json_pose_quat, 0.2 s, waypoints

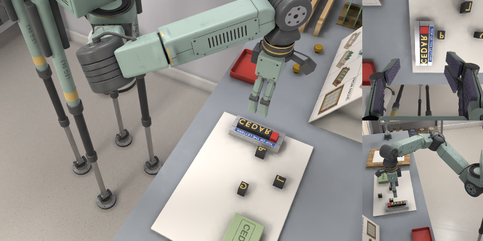R 681 121 160, 1 0 -100, 34 -94 0, 80. Base. Camera 996 -419 786, -48 42 -77, 66 75 0
{"arm": {"position": [0.681, 0.121, 0.160], "rotation": [0.001, -0.985, -0.171, -0.003], "gripper": 0.080}, "base": [0.000, 0.000, 0.000]}

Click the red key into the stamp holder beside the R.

{"arm": {"position": [0.666, 0.117, 0.172], "rotation": [0.000, -0.985, -0.171, 0.001]}}
